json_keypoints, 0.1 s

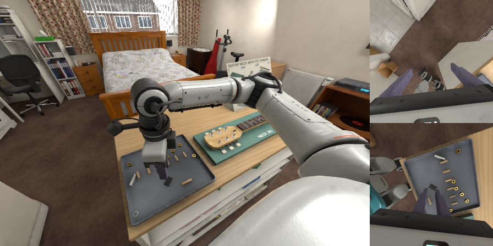R 370 -113 93, 0 -1 -100, 86 -51 1, 26. L 440 322 202, 0 0 -100, 74 -68 0, 128. Base. Camera 143 -47 467, 66 -42 -62, -54 -84 0
{"right": {"points": [369.5, -111.9, 213.2, 350.0, -101.5, 93.0, 389.8, -125.1, 93.4]}, "left": {"points": [440.2, 321.6, 322.0, 494.1, 271.6, 201.8, 385.0, 371.6, 202.3]}, "base": [0.0, 0.0, 0.000]}

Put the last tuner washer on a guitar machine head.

{"right": {"points": [354.8, -58.9, 212.2, 333.2, -51.4, 92.1, 377.0, -66.2, 92.2]}, "left": {"points": [440.0, 321.9, 321.6, 494.0, 271.8, 201.4, 384.9, 371.8, 201.8]}}
